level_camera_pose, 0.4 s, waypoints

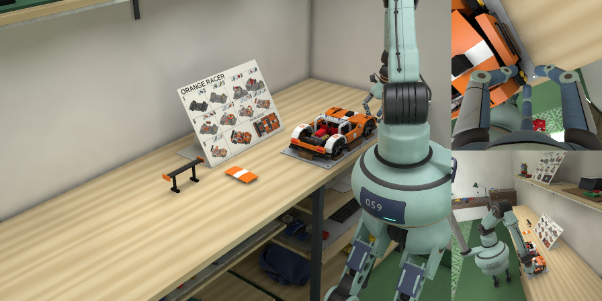R 542 863 1942, -15 98 16, 96 18 -20, 36, tips 0 -26 146, 21 12 146, -24 15 147. Base. Camera 928, -2 45 89, 100 5 0
R636716736485598516596518480036t500500500i500500500m500500500 B500500500

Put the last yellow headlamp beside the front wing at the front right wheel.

R636715736485598516596518480040t500494502m499499500 B499500500
